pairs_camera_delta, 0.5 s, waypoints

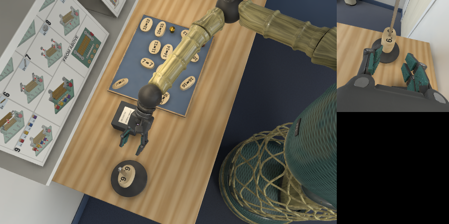R -144 132 1211, -34 82 46, -89 -44 14, 61. Base. Camera 1369, 0 -32 -95

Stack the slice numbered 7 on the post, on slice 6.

position x=+12 y=-151 z=+81 rotation rx=-0.3 ry=+10.9 rz=+31.4 | base forward=+0 left=+0 turn_left=+0.0
